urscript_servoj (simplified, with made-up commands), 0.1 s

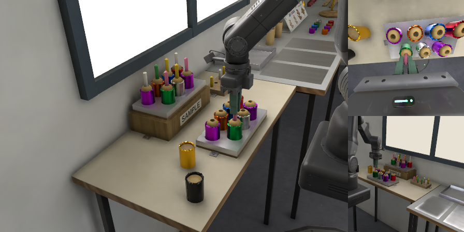R joints -22 21 115 0 43 22, 382 59 123, 0 0 -100, 0 -100 0, 11. Torso joints 424. Base. Camera 60 863 607, 48 -72 -50, -85 -52 -7
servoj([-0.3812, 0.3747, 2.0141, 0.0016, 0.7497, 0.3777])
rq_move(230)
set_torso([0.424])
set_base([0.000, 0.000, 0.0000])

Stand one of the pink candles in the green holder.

servoj([-0.3825, 0.3734, 2.0180, 0.0012, 0.7468, 0.3793])
rq_move(205)
set_base([0.000, 0.000, 0.0001])
